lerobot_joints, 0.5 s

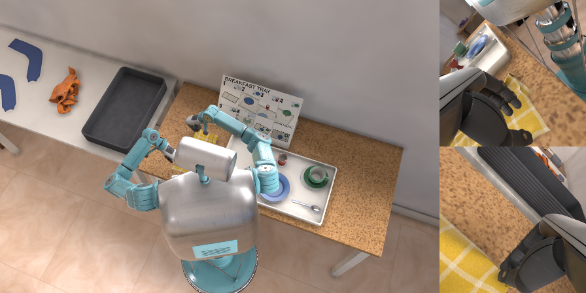R joints 59 10 -60 72 55 -59 -12, 548 27 45, 0 0 -100, 50 86 0, 0, tips 14 33 124, 18 43 123, 4 44 124. L joints 41 37 -46 101 87 -89 -74, 370 144 44, -2 -3 -100, 50 86 -3, 36, tips 15 -21 124, 23 -71 126, 4 -72 127. Torso joints 310. Base. Camera -497 -30 1847, 46 -3 -89, -15 -99 -4
{"right_j1.pos": 59.0, "right_j2.pos": 10.1, "right_j3.pos": -60.3, "right_j4.pos": 71.7, "right_j5.pos": 55.0, "right_j6.pos": -58.8, "right_j7.pos": -12.0, "right_grip.pos": 0, "right_thumb_x.pos": 13.6, "right_thumb_y.pos": 32.9, "right_thumb_z.pos": 124.0, "right_index_x.pos": 18.1, "right_index_y.pos": 43.1, "right_index_z.pos": 122.8, "right_middle_x.pos": 4.1, "right_middle_y.pos": 43.7, "right_middle_z.pos": 123.9, "left_j1.pos": 40.8, "left_j2.pos": 37.0, "left_j3.pos": -45.5, "left_j4.pos": 101.1, "left_j5.pos": 87.0, "left_j6.pos": -89.3, "left_j7.pos": -74.0, "left_grip.pos": 37, "left_thumb_x.pos": 14.9, "left_thumb_y.pos": -20.6, "left_thumb_z.pos": 124.2, "left_index_x.pos": 23.0, "left_index_y.pos": -71.2, "left_index_z.pos": 126.3, "left_middle_x.pos": 3.8, "left_middle_y.pos": -71.8, "left_middle_z.pos": 126.7, "t1.pos": 309.8, "forward.pos": 0.0, "left.pos": 0.0, "turn_left.pos": 0.0}

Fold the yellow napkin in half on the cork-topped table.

{"right_j1.pos": 59.0, "right_j2.pos": 10.1, "right_j3.pos": -60.3, "right_j4.pos": 71.6, "right_j5.pos": 55.0, "right_j6.pos": -58.8, "right_j7.pos": -12.0, "right_grip.pos": 1, "right_thumb_x.pos": 16.7, "right_thumb_y.pos": 51.7, "right_thumb_z.pos": 117.8, "right_index_x.pos": 19.7, "right_index_y.pos": 35.0, "right_index_z.pos": 118.5, "right_middle_x.pos": 4.8, "right_middle_y.pos": 40.5, "right_middle_z.pos": 122.1, "left_j1.pos": 40.6, "left_j2.pos": 36.6, "left_j3.pos": -46.0, "left_j4.pos": 101.0, "left_j5.pos": 86.3, "left_j6.pos": -88.9, "left_j7.pos": -73.9, "left_grip.pos": 48, "left_thumb_x.pos": 15.5, "left_thumb_y.pos": -16.1, "left_thumb_z.pos": 124.4, "left_index_x.pos": 20.9, "left_index_y.pos": -77.1, "left_index_z.pos": 125.5, "left_middle_x.pos": 4.5, "left_middle_y.pos": -77.0, "left_middle_z.pos": 125.1, "t1.pos": 309.7, "forward.pos": 0.0, "left.pos": 0.2, "turn_left.pos": 0.0}
